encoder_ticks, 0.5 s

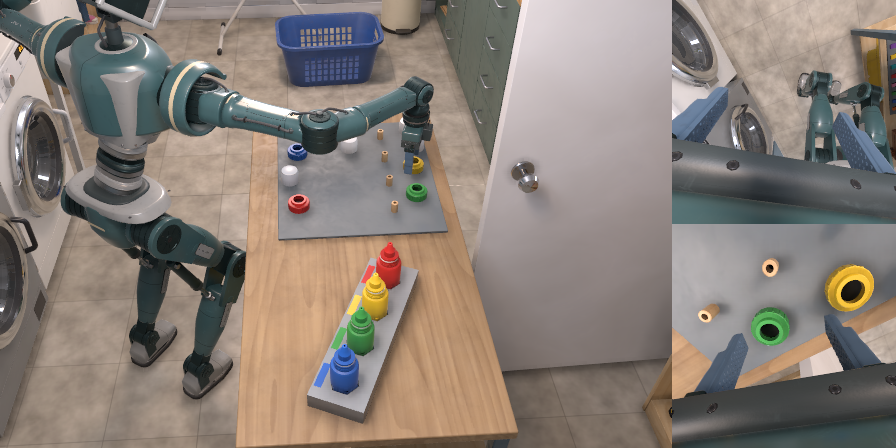R joints 76 85 -77 67 -92 90 -123, 372 -650 905, -2 -1 -100, 97 26 -3, 81. L joints 119 87 -84 125 -68 116 -136, 286 366 1077, 1 0 -100, 0 -100 0, 110. Torso joints 351. Base. Camera -975 -1237 2017, 63 38 -68, 52 -85 0
2911,3011,1178,2808,1002,3073,649,81,3396,3038,1090,3476,1280,3368,500,110,351,0,0,2048

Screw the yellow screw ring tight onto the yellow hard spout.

2951,2838,1119,2649,988,3043,415,81,3396,3039,1089,3477,1279,3367,500,110,351,0,0,2048
